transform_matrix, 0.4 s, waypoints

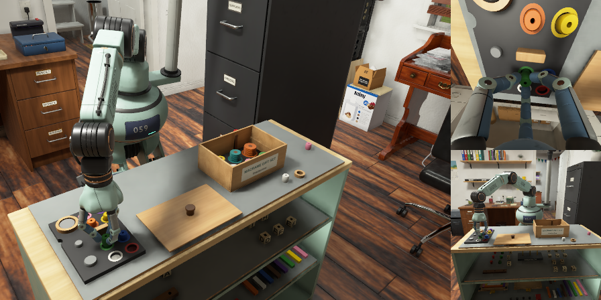R 586 -349 852, 11 -4 -99, 35 94 0, 17, tips 0 -17 146, 15 7 146, -14 8 146. Base. Camera 1259 -538 1506, -67 53 -52, 59 81 6
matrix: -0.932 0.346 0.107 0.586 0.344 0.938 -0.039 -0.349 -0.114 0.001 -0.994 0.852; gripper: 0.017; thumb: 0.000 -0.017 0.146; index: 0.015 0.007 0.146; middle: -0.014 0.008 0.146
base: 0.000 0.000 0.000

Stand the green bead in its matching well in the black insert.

matrix: -0.932 0.346 0.107 0.586 0.344 0.938 -0.039 -0.349 -0.114 0.001 -0.993 0.840; gripper: 0.003; index: 0.014 0.006 0.146; middle: -0.013 0.007 0.146
